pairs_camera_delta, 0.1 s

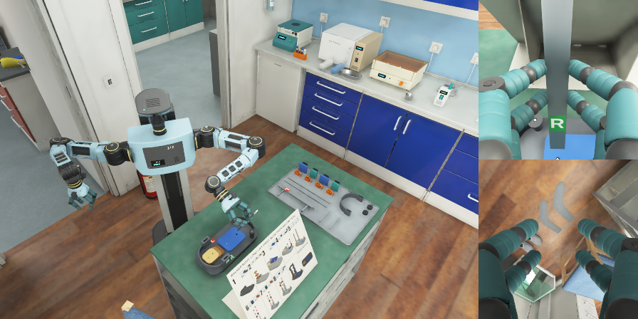R -725 211 1477, 1 74 67, 100 -2 1, 37, tips 19 -27 132, 19 27 131, -19 27 131, -19 -27 131. L 30 269 1368, 68 72 -17, -67 51 -54, 15, tips 19 15 130, 19 -17 131, -19 -16 131, -19 15 131. Base. Camera 1314, -1 -74 -67

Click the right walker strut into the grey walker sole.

R: position x=+0 y=+0 z=+0 rotation rx=+0.0 ry=+0.1 rz=-0.1 grip=+1 index index_x=+0 index_y=+0 index_z=+0 middle middle_x=+0 middle_y=+0 middle_z=+0 ring ring_x=+0 ring_y=+0 ring_z=+0 | L: position x=-47 y=+20 z=-49 rotation rx=-8.1 ry=+6.0 rz=-6.5 grip=-15 thumb thumb_x=+0 thumb_y=-22 thumb_z=-12 index index_x=+0 index_y=+35 index_z=-22 middle middle_x=+0 middle_y=+35 middle_z=-22 ring ring_x=+0 ring_y=-35 ring_z=-21 | base forward=+0 left=+0 turn_left=+0.0
